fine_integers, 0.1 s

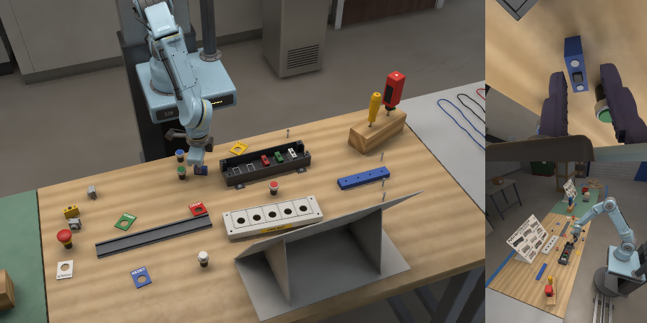R 548 -25 42, -1 0 -100, 90 -44 -1, 28. Base. Camera 1671 -258 1170, -67 22 -70, 33 94 -2
54845,-2549,4199,-26670,-16544,103,2785,0,0,0

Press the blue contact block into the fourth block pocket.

55114,-2557,2996,-26732,-16442,102,2785,2,-3,0
